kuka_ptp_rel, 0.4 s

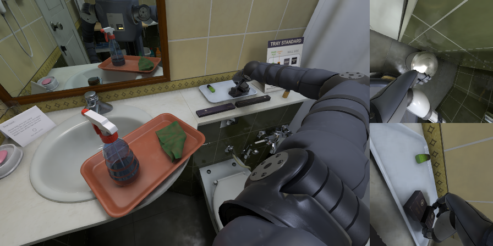R joints 25 93 -41 74 54 -39 6, 436 -802 845, -14 -60 -79, 97 -23 0, 27, tips 15 17 125, 16 73 126, 6 44 72, -10 40 64, -21 39 57. L joints -37 39 -27 92 75 9 89, 260 243 483, 69 -70 -20, -22 -46 86, 96, tips 15 12 123, 21 -106 124, 4 -106 125, -13 -107 122, -28 -104 102. Torso joints 569. Base. Head -44 43. Camera 110 -58 1286, 53 -51 -68, -69 -72 0

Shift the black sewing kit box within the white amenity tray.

R: PTP_REL {A1 16.51, A2 -18.08, A3 11.27, A4 -16.38, A5 -14.67, A6 -15.83, A7 -13.42}
R: GRIP(10.9)
R: SET_thumb({thumb_x 0.2, thumb_y 3.8, thumb_z -1.6})
R: SET_index({index_x 0.4, index_y -4.0, index_z -1.6})
R: SET_middle({middle_x 0.0, middle_y 0.0, middle_z -2.7})
R: SET_ring({ring_x 0.1, ring_y 0.1, ring_z -2.6})
R: SET_little({little_x -0.4, little_y 0.3, little_z -2.3})
L: PTP_REL {A1 -0.01, A2 -0.07, A3 0.11, A4 0.01, A5 0.06, A6 -0.14, A7 -0.11}
